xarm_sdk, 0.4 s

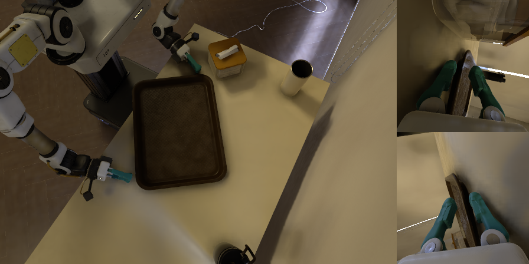R 432 -431 29, 90 28 -34, -29 -21 -93, 20. L 427 45 29, 92 -26 -29, 21 -29 93, 20. Camera 710 -448 879, -17 30 -94, 87 49 0
right.set_servo_cartesian([432.1, -431.4, 28.9, -110.2, -6.2, -70.5])
right.set_gripper_position(236)
left.set_servo_cartesian([427.3, 44.9, 28.7, 107.4, -12.3, 70.5])
left.set_gripper_position(236)

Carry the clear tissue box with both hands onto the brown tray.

right.set_servo_cartesian([424.1, -428.6, 74.0, -110.5, -5.7, -69.5])
right.set_gripper_position(425)
left.set_servo_cartesian([416.2, 58.1, 69.5, 107.3, -13.8, 69.0])
left.set_gripper_position(425)
